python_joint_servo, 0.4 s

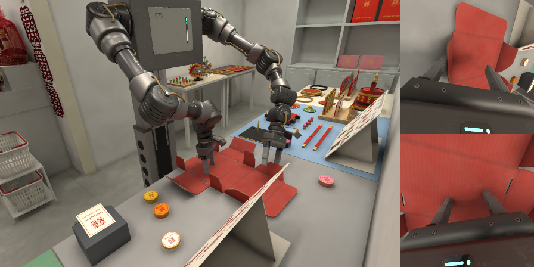R joints 51 5 -105 87 -65 -45 143, 346 -26 17, 13 2 -99, 42 -91 3, 70. L joints 58 23 -93 67 -36 -2 119, 572 100 71, 17 -50 -85, -13 -87 48, 84. Torso joints 931. Base. Camera 918 -626 577, -65 63 -43, 71 71 -4
right.servo_j([0.882, 0.080, -1.833, 1.516, -1.140, -0.790, 2.497])
right.gripper.move(0.070)
left.servo_j([1.006, 0.409, -1.627, 1.170, -0.627, -0.037, 2.080])
left.gripper.move(0.084)
torso.move(0.931)
base.move(0.000, 0.000, 0.000)

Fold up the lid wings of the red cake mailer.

right.servo_j([0.870, 0.061, -1.847, 1.477, -1.134, -0.803, 2.493])
left.servo_j([0.981, 0.346, -1.640, 1.121, -0.574, -0.062, 2.011])
left.gripper.move(0.040)
torso.move(0.930)
